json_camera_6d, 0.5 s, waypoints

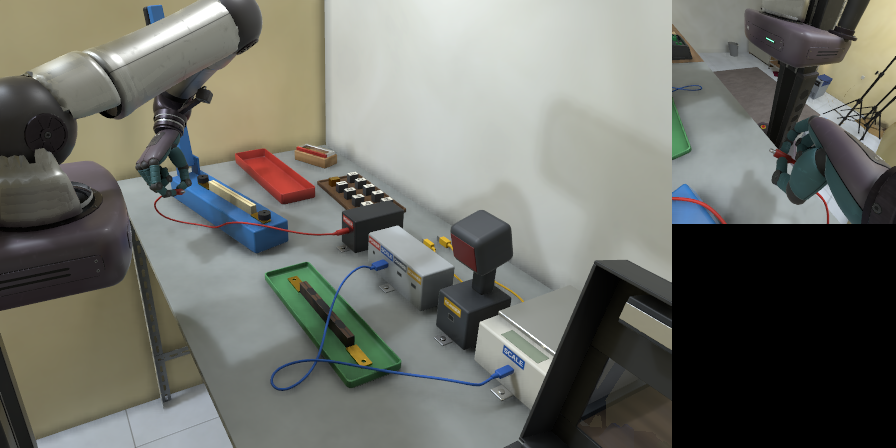R -316 -53 1105, 32 93 18, -52 33 -79, 0, tips 20 36 106, 21 56 108, 7 45 63, -10 43 56, -22 42 51. Base. Camera 583, 0 -89 -46
{"arm": {"position": [-0.316, -0.053, 1.105], "rotation": [0.796, -0.155, -0.584, -0.515, 0.331, -0.790], "gripper": 0.000, "thumb": [0.020, 0.036, 0.106], "index": [0.021, 0.056, 0.108], "middle": [0.007, 0.045, 0.063], "ring": [-0.010, 0.043, 0.056], "little": [-0.022, 0.042, 0.051]}, "base": [0.000, 0.000, 0.000]}

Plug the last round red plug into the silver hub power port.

{"arm": {"position": [-0.190, -0.046, 1.036], "rotation": [0.879, -0.353, -0.319, -0.197, 0.340, -0.919], "gripper": 0.000, "thumb": [0.023, 0.059, 0.089], "index": [0.024, 0.036, 0.093], "middle": [0.007, 0.044, 0.063], "ring": [-0.011, 0.043, 0.056], "little": [-0.021, 0.041, 0.052]}, "base": [0.000, 0.000, 0.000]}
